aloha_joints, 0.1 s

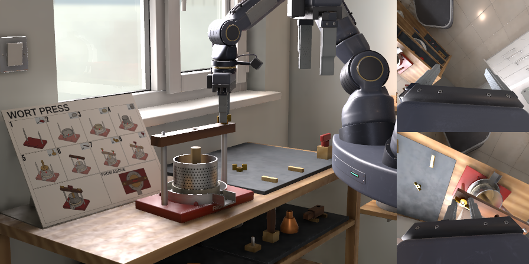R joints 6 25 13 105 -31 57 43, 441 -211 218, 0 0 -100, 32 95 0, 28. L joints 13 6 -5 79 -19 88 -18, 393 423 406, 0 0 -100, 0 100 0, 110. Torso joints 575. Base. Camera 708 1430 490, -12 -98 -18, -99 12 -1
[0.228, 0.107, -0.085, 1.383, -0.323, 1.543, -0.320, 1.00, 0.098, 0.428, 0.227, 1.834, -0.538, 0.999, 0.756, 0.25, 0.575, 0.000, 0.000, 0.000]

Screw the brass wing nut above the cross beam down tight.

[0.228, 0.107, -0.085, 1.383, -0.323, 1.543, -0.320, 1.00, 0.030, 0.427, 0.141, 1.832, -0.499, 0.986, 1.126, 0.25, 0.575, 0.000, 0.000, 0.000]
